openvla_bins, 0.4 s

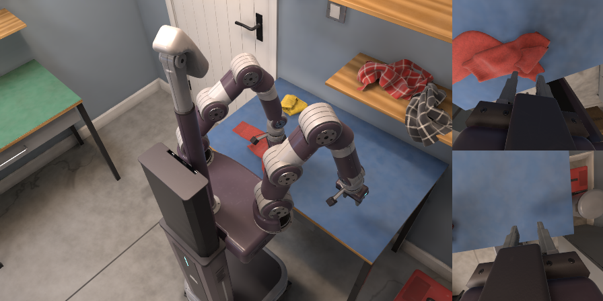R 444 165 1325, 31 44 85, 70 50 -51, 40. L 194 25 1567, 3 65 76, 14 75 -65, 40. Base. Camera 2066, -9 -64 -76

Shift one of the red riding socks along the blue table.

128 128 128 128 128 128 108 128 121 126 128 126 122 109 128 128 128
